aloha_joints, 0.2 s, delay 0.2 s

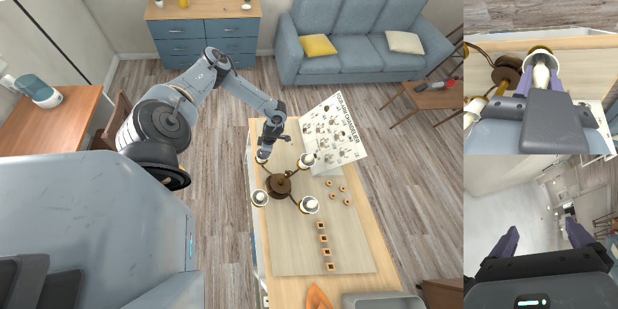R joints -20 139 -18 126 57 -50 26, 579 -395 1560, 98 -5 18, 18 24 -95, 94. L joints 44 70 -79 90 -57 -14 -91, 371 466 993, 0 0 -100, 28 96 0, 34. Torso joints 689. Base. Head 85 63. Camera 166 62 1802, 4 44 -89, 100 -9 0
[0.776, 1.218, -1.375, 1.577, -1.002, -0.249, -1.597, 0.36, -0.348, 2.418, -0.309, 2.203, 0.998, -0.873, 0.459, 1.00, 0.689, 0.000, 0.000, 0.000, 1.483, 1.108]

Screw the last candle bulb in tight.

[0.836, 1.220, -1.460, 1.581, -0.977, -0.235, -2.479, 0.32, -0.347, 2.418, -0.310, 2.203, 0.997, -0.872, 0.460, 1.00, 0.689, 0.000, 0.000, 0.000, 1.481, 1.108]
